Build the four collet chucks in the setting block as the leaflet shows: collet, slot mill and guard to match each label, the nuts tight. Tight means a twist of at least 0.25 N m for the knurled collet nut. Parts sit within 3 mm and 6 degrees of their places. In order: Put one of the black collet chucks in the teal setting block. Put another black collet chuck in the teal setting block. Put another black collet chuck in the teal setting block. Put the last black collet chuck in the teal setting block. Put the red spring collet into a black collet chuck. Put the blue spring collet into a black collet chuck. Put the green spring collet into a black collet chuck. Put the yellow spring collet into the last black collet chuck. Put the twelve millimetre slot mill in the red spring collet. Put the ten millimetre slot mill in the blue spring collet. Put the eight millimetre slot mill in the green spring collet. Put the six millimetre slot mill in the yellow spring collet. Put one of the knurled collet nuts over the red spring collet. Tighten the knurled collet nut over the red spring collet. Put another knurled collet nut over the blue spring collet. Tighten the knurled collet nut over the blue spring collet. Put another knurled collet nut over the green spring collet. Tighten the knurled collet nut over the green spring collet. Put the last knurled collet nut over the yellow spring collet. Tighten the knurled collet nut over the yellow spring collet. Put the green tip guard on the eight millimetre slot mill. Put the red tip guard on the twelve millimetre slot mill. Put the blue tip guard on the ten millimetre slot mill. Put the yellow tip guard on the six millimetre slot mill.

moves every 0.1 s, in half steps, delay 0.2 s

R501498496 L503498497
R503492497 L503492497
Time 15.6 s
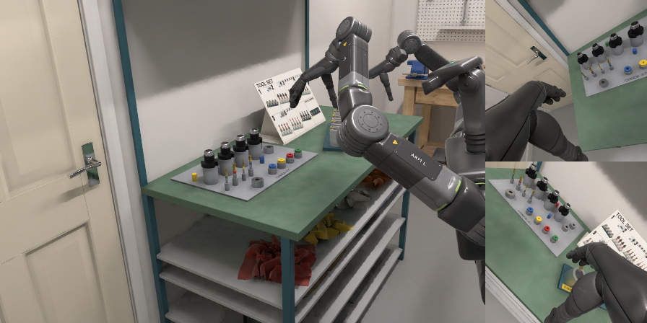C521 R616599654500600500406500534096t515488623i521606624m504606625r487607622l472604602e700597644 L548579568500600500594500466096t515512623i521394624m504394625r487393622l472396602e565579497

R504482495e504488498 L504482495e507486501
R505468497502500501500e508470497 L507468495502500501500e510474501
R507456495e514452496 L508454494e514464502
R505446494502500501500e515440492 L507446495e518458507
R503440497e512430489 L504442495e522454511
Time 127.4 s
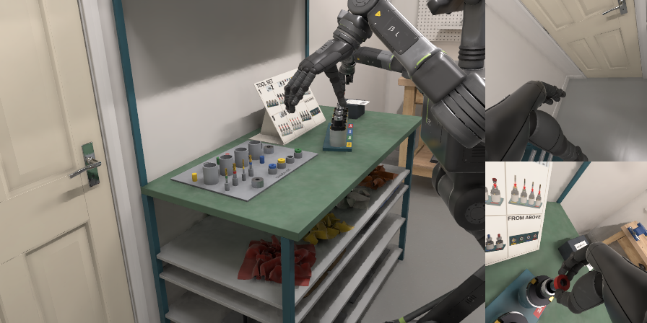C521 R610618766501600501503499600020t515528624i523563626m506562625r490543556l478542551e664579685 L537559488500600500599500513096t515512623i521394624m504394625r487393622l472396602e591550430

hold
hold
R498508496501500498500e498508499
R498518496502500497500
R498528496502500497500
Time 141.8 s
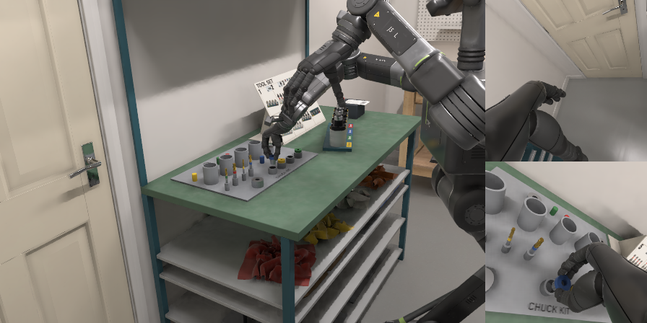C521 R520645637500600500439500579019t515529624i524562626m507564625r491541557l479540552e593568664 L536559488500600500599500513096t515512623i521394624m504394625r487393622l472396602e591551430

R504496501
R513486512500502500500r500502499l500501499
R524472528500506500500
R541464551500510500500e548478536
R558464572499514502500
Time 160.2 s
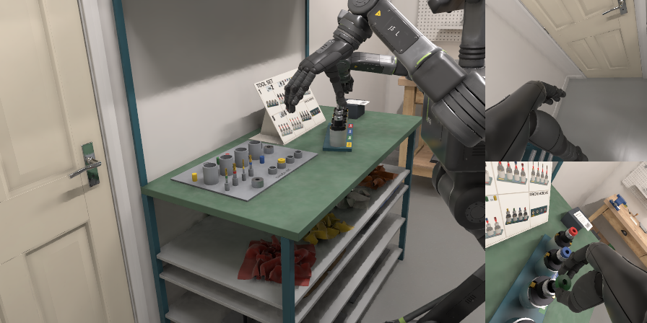C521 R598618722501600502528498596020t515529624i524563626m506565625r490543556l478541551e668581684 L537559488500600500599500513096t515512623i521394624m504394625r487393622l472396602e591550429

hold
R500498497
R498498496
hold
R498498496
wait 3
R500508497
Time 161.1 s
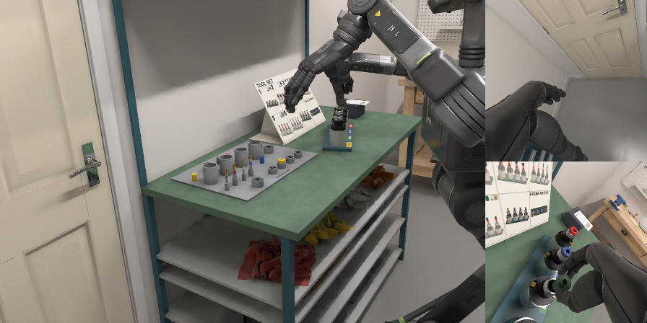C521 R598618722501600502528498596020t515529624i524563626m506565625r490543556l478541551e668581684 L537559488500600500599500513096t515512623i521394624m504394625r487393622l472396602e591550429

R500518497500500503500
R498528499
R497528498
R498522499
R500512497
R500504497
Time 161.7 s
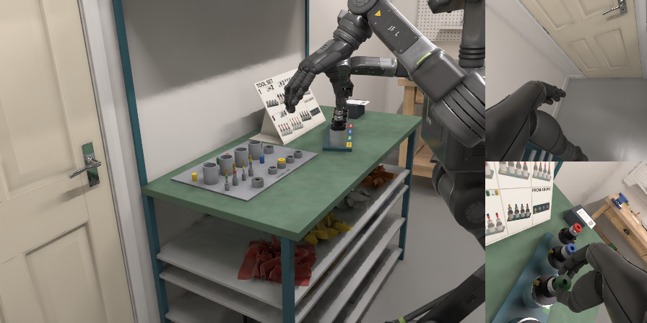C521 R598624722500600502528498596020t515529624i524563626m506565625r490543556l478541551e669581684 L537559488500600500599500513096t515512623i521394624m504394625r487393622l472396602e591550429

hold
hold
R500502497t500507499i499496499m500497499
Rt500499500i500499500m500499500
Ri500501500m500501500
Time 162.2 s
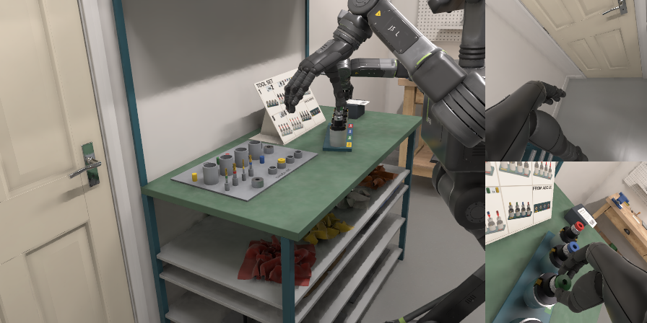C521 R598625722500600502528498596020t515529624i524563626m506565625r490543556l478541551e669581684 L537559488500600500599500513096t515512623i521394624m504394625r487393622l472396602e591550429

Rt500499500i500502500m500502501
Rt500499500i500502500m500503501
Rt500498500i500502500m500504501
Rt500492500i499510499m500510500r500500503l500499502
R498498499t500490500i499514499m500511500r500499504l501498505
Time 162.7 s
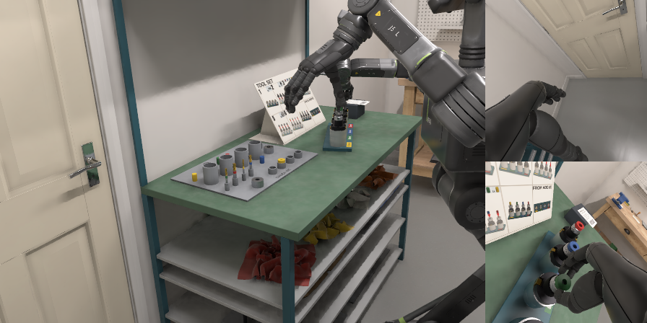C521 R598626722500600502528498596025t515527624i524566626m506568625r490543556l478541551e669581684 L537559488500600500599500513096t515512623i521394624m504394625r487393622l472396602e591550429

Ri500509499m500507500r500497504l500499504
Ri500503500r500498505
Ri500499500r500499505l500500502
hold
R497486498
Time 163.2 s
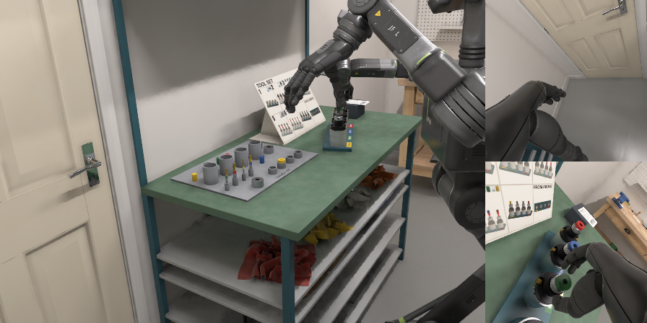C521 R598626722500600502528498596046t515517624i524578625m506578625r490540562l478540556e669581684 L537559488500600500599500513096t515512623i521394624m504394625r487393622l472396602e591550429

R496468495500498500500r500500502l500500502
R480460477500492500500r500500501
R455468451500486500500
R432488428500480500500l501500501
R420510417498478499500
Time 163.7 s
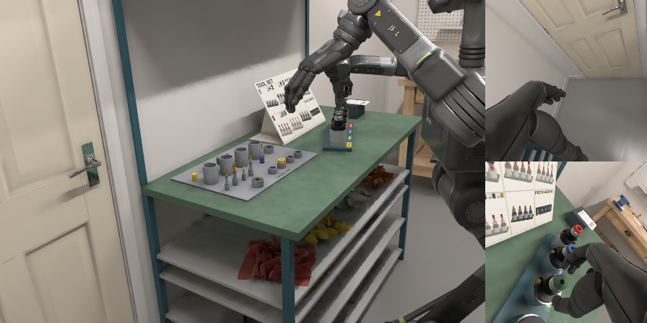C521 R595620719499600502525498597046t515517624i524577625m506578625r490540566l478540559e668581684 L537559488500600500599500513096t515512623i521394624m504394625r487393622l472396602e591550429

R419526416498474499500l501499501
R417532414498470499500
R419532416500468500500
R420530414500468500500
R421530415499466502500
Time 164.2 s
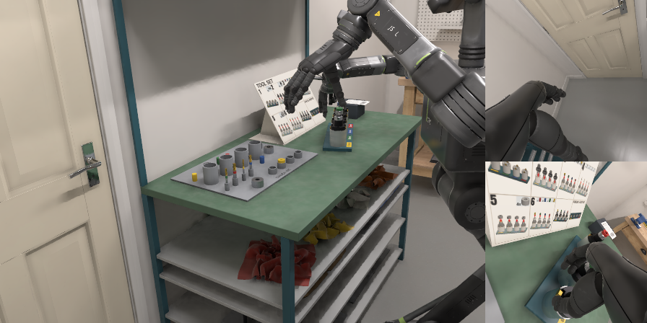C521 R576625699500600501503499600046t515517624i524577625m506578625r490540566l479539560e655575686 L537559488500600500599500513096t515512623i521394624m504394625r487393622l472396602e591550429

R420530414497466500500e423478492
R420530414497466500500e417478487
R420528417500468500500e415478483
R420532417500468500500
R420530417499470502500
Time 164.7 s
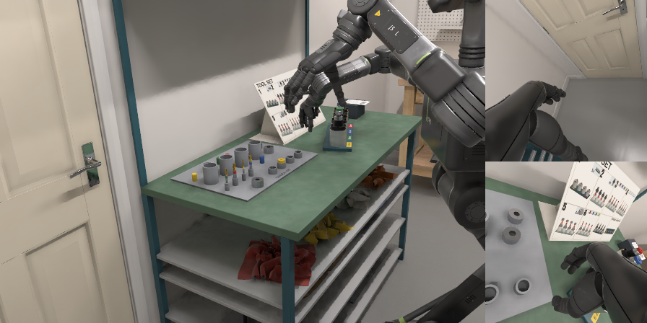C521 R554634676500600501472499596046t515517624i524577625m506578625r490540566l479539560e631569684 L537559488500600500599500513096t515512623i521394624m504394625r487393622l472396602e591550429

R421530415497472500500
R421530415499476502500
R430532424500480500500
R442530438500486500500
R461526458499492502500
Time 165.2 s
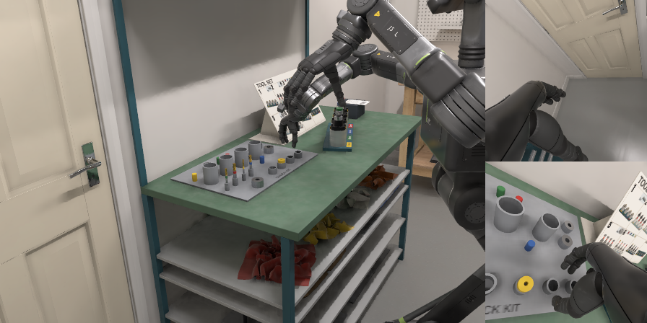C521 R536641657500600500452500588046t515517624i524577625m506578625r490540566l479539560e613568677 L537559488500600500599500513096t515512623i521394624m504394625r487393622l472396602e591550429

R481520478499496502500
R496512492
Re498494499
hold
R502498501
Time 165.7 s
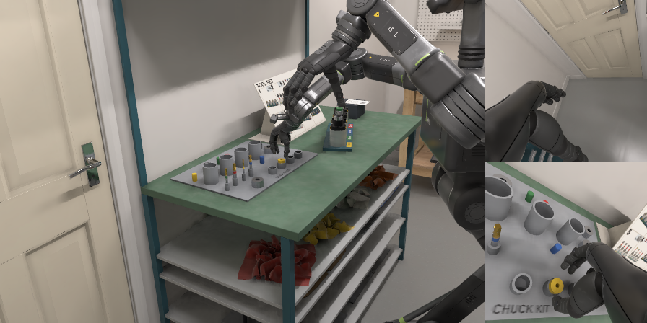C521 R529647649500600500448500585046t515517624i524577625m506578625r490540566l479539560e602570671 L536559488500600500599500513096t515512623i521394624m504394625r487393622l472396602e591550429

hold
R502500501
R503508500
R503516500
R503524500
R502526501
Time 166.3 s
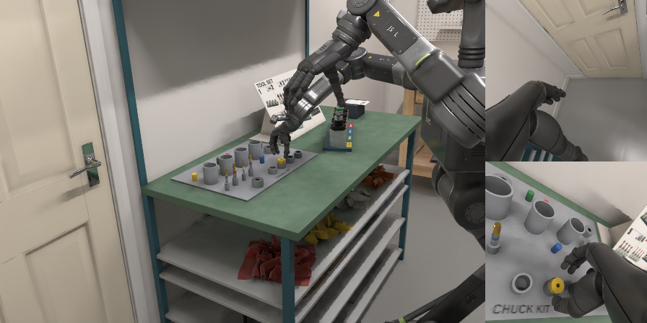C521 R529648650500600500448500585046t515517624i524577625m506578625r490540566l479539560e602570671 L536559488500600500599500513096t515512623i521394624m504394625r487393622l472396602e591550429

R502522501
R500514500
R501506498
R503502500
hold
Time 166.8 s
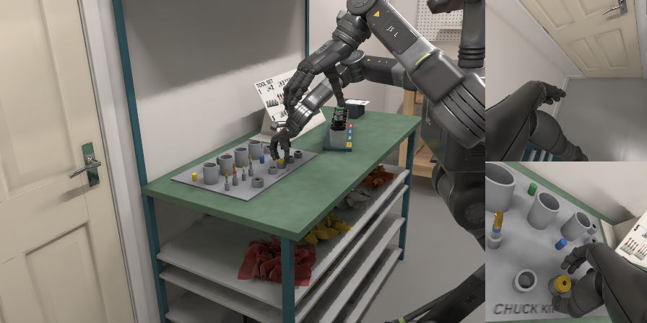C521 R528654650500600500448500585046t515517624i524577625m506578625r490540566l479539560e601573670 L536559488500600500599500513096t515512623i521394624m504394625r487393622l472396602e591550429

hold
hold
hold
R503496502
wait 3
Rt500503500i500498500m501497500
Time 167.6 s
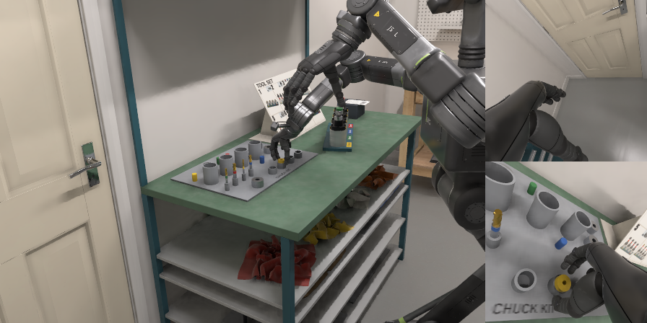C521 R529654650500600500448500585046t515517624i524577625m506578625r490540566l479539560e601573670 L536559488500600500599500513096t515512623i521394624m504394625r487393622l472396602e591550429

Rt500505500i500495500m501495500
Rt500505500m500495500
Rt500504500i500495500m500495500
Rt500504500i500495500m500495500
Rt500504500i500495500m500495500
Rt500504500i500495500m500495500
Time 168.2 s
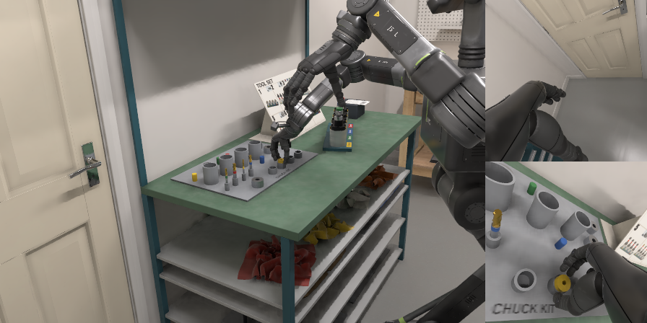C521 R529654650500600500448500585034t515522624i524571625m506571625r490540566l479539560e601573670 L536559488500600500599500513096t515512623i521394624m504394625r487393622l472396602e591550429

Rt500504500i500495500m500495500
Rt500505500i500495500m500495500
Rt500505500i500495500m500499500
R503498500t500500499i500497500
R503490500t500506498m500496498l500500499
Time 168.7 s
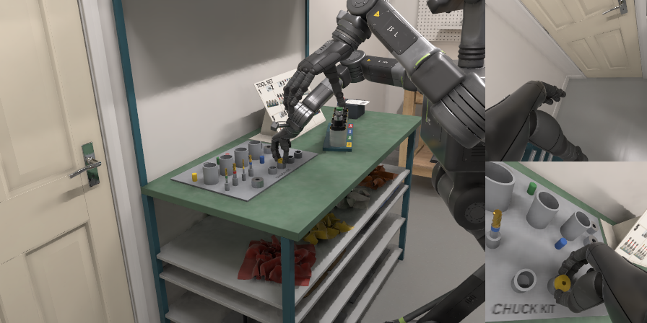C521 R529654650500600500448500585023t515527625i524564626m506565626r490540566l479539560e601573670 L536559488500600500599500513096t515512623i521394624m504394625r487393622l472396602e591550429

R503480500t501511497i499496498m500493497r500500497l500500497
R502464501t501509498i499497499m500495498l501500497
R501456498t501510498i499497499m499494498r500500497
R501458498t501511498i499496499r500500497l501501497
R503472500t500512497i499495498m500493498
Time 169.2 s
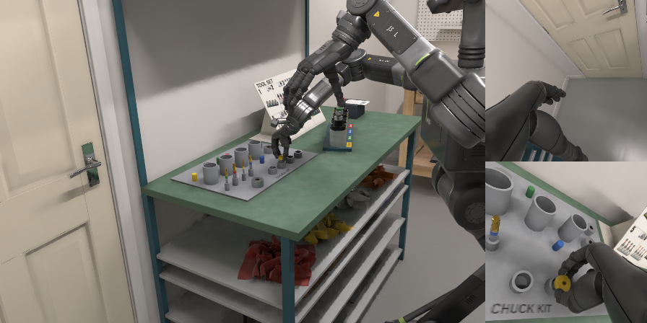C521 R529648650500600500448500585021t516528624i524563625m506565625r490540563l479539557e603570671 L536559488500600500599500513096t515512623i521394624m504394625r487393622l472396602e591550429

R502486501t500513496i499494498r500500497l500500498
Rt500514496m500492497r500500497l500500498
Rl500500498
Rt500513496r500501498l500501498
hold
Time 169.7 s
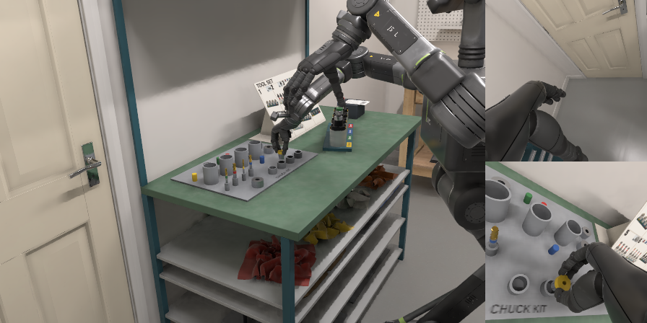C521 R529645650500600500448500585020t516529624i523563625m506565626r490540559l479540554e603569672 L536559488500600500599500513096t515512623i521394624m504394625r487393622l472396602e591550429

R509494504
R522488514500502500500r499501499l500501499
R541478531502506501500
R561470546502510501500
R573464556500514500500r500501499l500501499
R581462562500518500500
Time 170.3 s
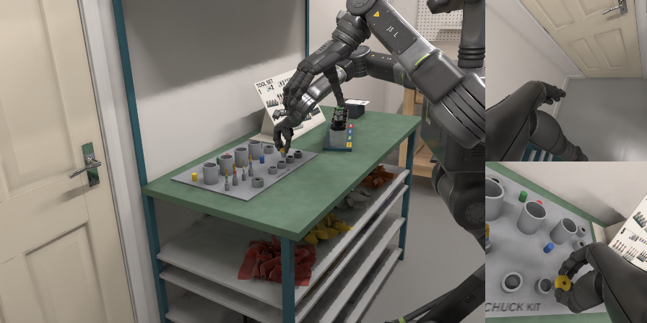C521 R533643653500600500449500586020t516529624i523563625m506565625r490541557l478541552e607569674 L536559488500600500599500513096t515512623i521394624m504394625r487393622l472396602e591550429

R582460564501520498500
R582458564503520500500
R581460562501522498500
R581460562501522498500
R583460563501524498500
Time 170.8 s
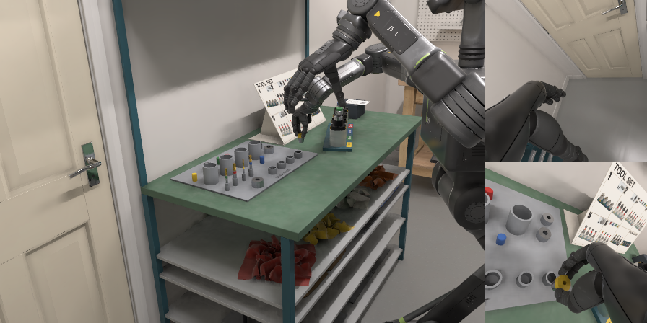C521 R552634668500600501463499593020t516529624i523563625m506565625r490542556l478542551e628569683 L537559488500600500599500513096t515512623i521394624m504394625r487393622l472396602e591550429

R582460564503524500500t499513496r500501500
R580460563503522500500
R580460563501520498500
R581462562501518498500
R580462560501516498500e575538487
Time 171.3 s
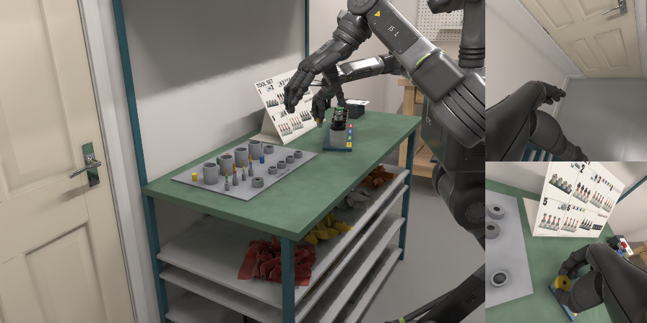C521 R574623686500600502483498599020t515529624i523563625m506565625r490543556l478542551e655575686 L537559488500600500599500513096t515512623i521394624m504394625r487393622l472396602e591550429

R570468553501514498500e562538487
R556480542501510498500
R535494527
R516504512
R502506504
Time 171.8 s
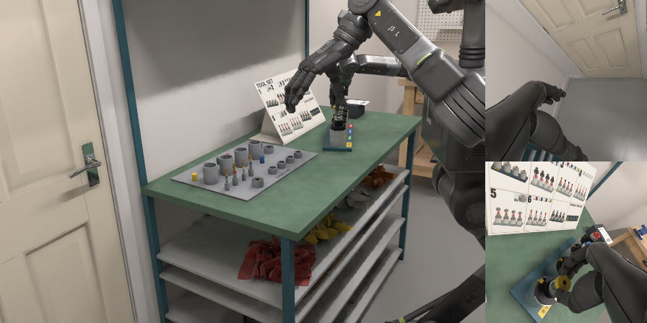C521 R591617699501600503494498600020t515529624i523563625m506565625r490543556l478542551e669582684 L537559488500600500599500513096t515512623i521394624m504394625r487393622l472396602e591550429

R498504499
hold
hold
hold
hold
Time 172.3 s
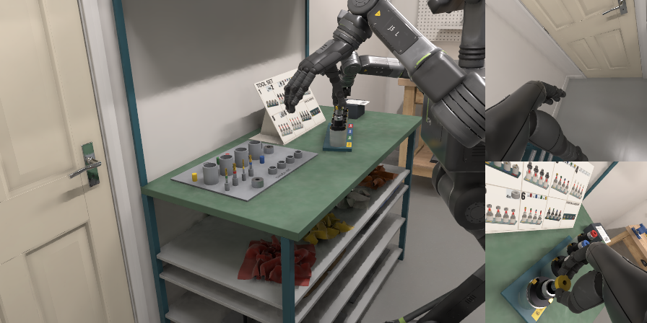C521 R593618701501600503495497600020t515529624i523563625m506565625r490543556l478542551e671583683 L537559488500600500599500513096t515512623i521394624m504394625r487393622l472396602e591550429

hold
R497498498
R495498496
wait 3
R498508499501500498500
R500520497502500497500
R498528496
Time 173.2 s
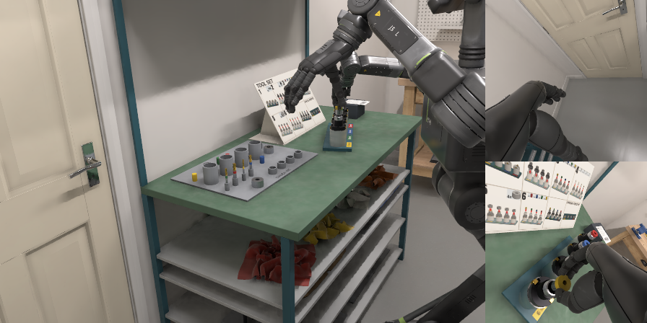C521 R593618700501600503495497600020t515529624i523563625m506565625r490543556l478542551e671583683 L537559488500600500599500513096t515512623i521394624m504394625r487393622l472396602e591550429

R497530498500500497500
R498524499
R498514499
R498504499
hold
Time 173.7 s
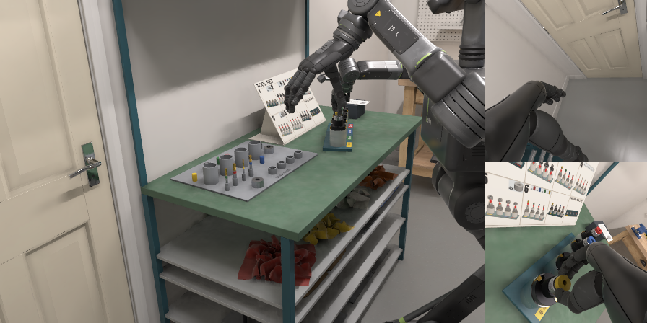C521 R592625700504600503495497600020t515529624i523563625m506565625r490543556l478542551e670582683 L537559488500600500599500513096t515512623i521394624m504394625r487393622l472396602e591550429

hold
R500500497t500506498i500497499m500496498
Rt500499500i500499500m500499500
Ri500501500m500501500
Rt500499500i500502500m500502500
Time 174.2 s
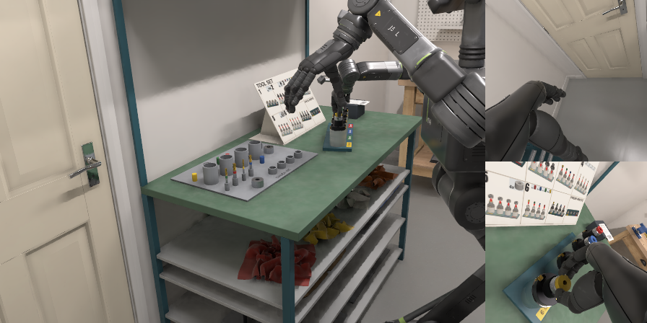C521 R592626700504600504495497600021t515528624i524562625m506565625r490543556l478542551e670582683 L537559488500600500599500513096t515512623i521394624m504394625r487393622l472396602e591550429

Rt500498500i500503500m500502500
Rt500497500i500503500m500503500
Rt500492500i500509500m500508500r500499502l500498503
Rt500491500i500511500m500510499r500498506l500499503
Rr500500505l501498506
Rm500503500r500499503l500499504
Rr500500502l500500503
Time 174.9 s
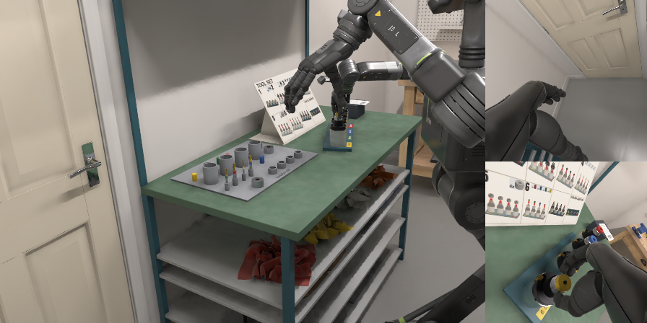C521 R593626700504600503495497600038t514520624i524573625m506574625r490541559l478541553e671582683 L537559488500600500599500513096t515512623i521394624m504394625r487393622l472396602e591550429

Ri500501500r500500502l500500502
R498490499r500500502
R498478499r500500502
R498466499r500500502l501500501
R498460499r500500502
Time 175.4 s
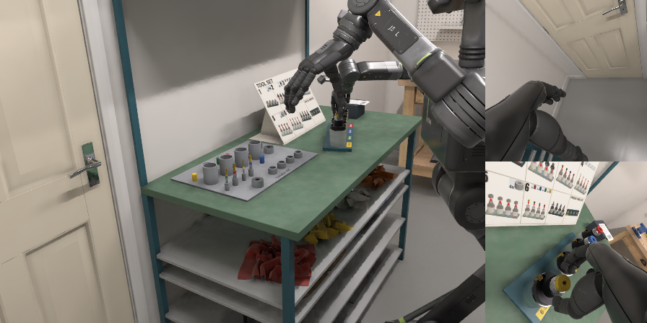C521 R593625700504600503495497600046t514516624i524577625m506577625r490541564l478540558e671582683 L537559488500600500599500513096t515512623i521394624m504394625r487393622l472396602e591550429

R498464499r500499501
R498474499r500499501l500499501
R498486499
hold
hold
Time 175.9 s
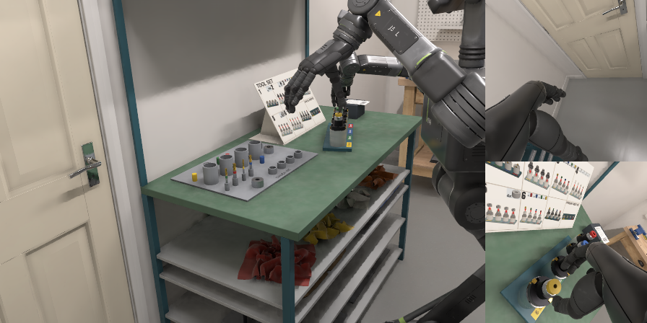C521 R592617700504600503495497600046t514516624i524577625m506577625r490540566l479539559e670582683 L537559488500600500599500513096t515512623i521394624m504394625r487393622l472396602e591550429

hold
Rt501499501i500501501
Rt500493502i498509502m499491497
Rt500483501i495518501m499475480
Rt500477499i493521499m500468460
Rt501479497i494518496m500480461
Rm501493475
Rm501499488
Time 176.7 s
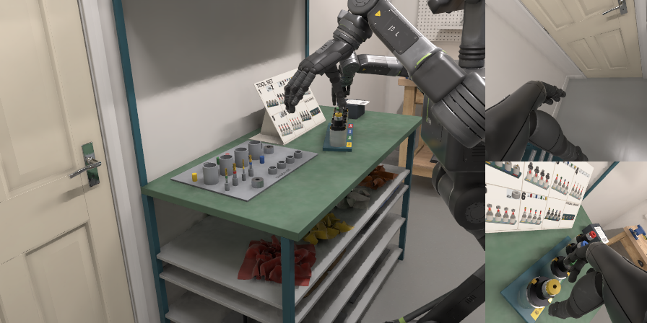C521 R592617700504600503495497600058t515500625i519596627m505551603r490540566l479539560e669582683 L537559488500600500599500513096t515512623i521394624m504394625r487393622l472396602e591550429

Rm500499494
Rm500499496
hold
Rm500500499
Rt500502501i499500500
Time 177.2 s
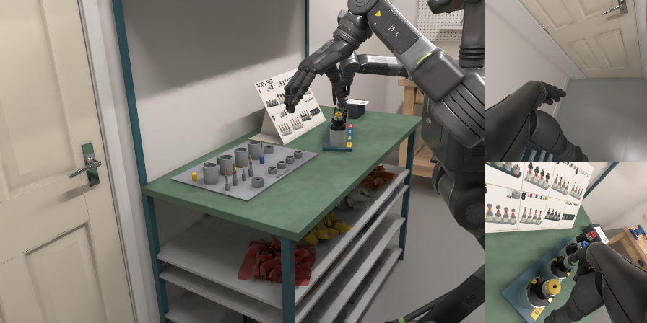C521 R592617700504600503495497600070t515488623i516601625m506543574r490540566l479539560e669582683 L537559488500600500599500513096t515512623i521394624m504394625r487393622l472396602e591550429

R490500490500498500500t499512501i499495500
R476502479500496500500t500516501i500490500
R452506461500492500500t500514498i500489497
R431508445500488500500t500510493i500489491
R417512434500484500500t501511485i501488483
R412514431500480500500t501510485i501490485
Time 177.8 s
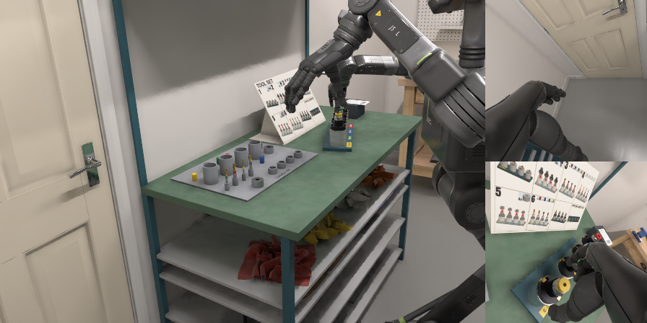C521 R584618694503600504490497599044t515506622i515586622m506543574r490540566l479539560e662578685 L537559488500600500599500513096t515512623i521394624m504394625r487393622l472396602e591550429

R409514428499478502500t501510490i501491492
R409514428499476502500t501511495i501490498e408460495 Le500500500
R410514427499474502500t501510499i501495500
R410510429499472502500t500503499i501495500
R412514428497472500500i501497500
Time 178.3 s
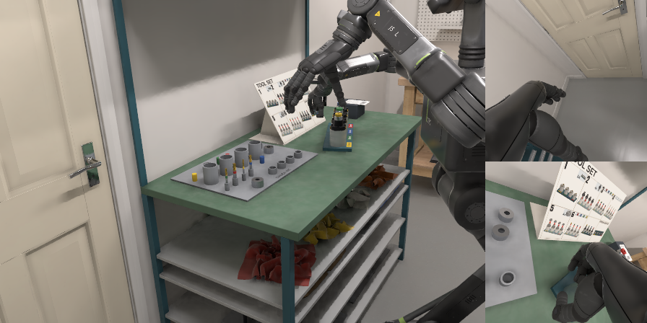C521 R562622676502600504471497596018t517523606i517570608m506543574r490540566l479539560e639568685 L537559488500600500599500513096t515512623i521394624m504394625r487393622l472396602e591550430

R412514428499472502500i500497500
R412514428499470502500t501502500
R412512428498468503500t501504500
R412512431496470502500t500501500i500498499e423486462
R410512429499470502500t500502499i501496498m500500498r500500498l500501498e421492458
